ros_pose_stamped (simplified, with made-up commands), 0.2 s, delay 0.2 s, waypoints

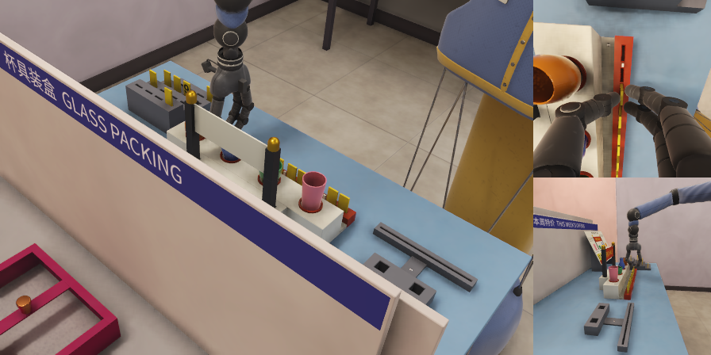R 701 -333 81, -1 -2 -100, -97 -25 2, 6, tips 0 -15 176, 15 14 178, -15 14 178. Base. Camera 1329 681 942, -45 -61 -65, -83 56 6
pose: {position: {x: 0.7009, y: -0.3326, z: 0.0813}, orientation: {x: 0.790, y: -0.612, z: -0.001, w: 0.011}}
gripper: {position: 0.0060}
thumb: {thumb_x: 0.0000, thumb_y: -0.0148, thumb_z: 0.1762}
index: {index_x: 0.0152, index_y: 0.0136, index_z: 0.1777}
middle: {middle_x: -0.0152, middle_y: 0.0138, middle_z: 0.1777}
base: {forward: 0.0000, left: 0.0000, turn_left: 0.000}

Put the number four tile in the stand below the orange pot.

pose: {position: {x: 0.7193, y: -0.4048, z: 0.1323}, orientation: {x: 0.791, y: -0.612, z: -0.001, w: 0.012}}
gripper: {position: 0.0126}
thumb: {thumb_x: 0.0000, thumb_y: -0.0181, thumb_z: 0.1766}
index: {index_x: 0.0152, index_y: 0.0158, index_z: 0.1778}
middle: {middle_x: -0.0152, middle_y: 0.0157, middle_z: 0.1778}
base: {forward: 0.0000, left: 0.0006, turn_left: 0.000}
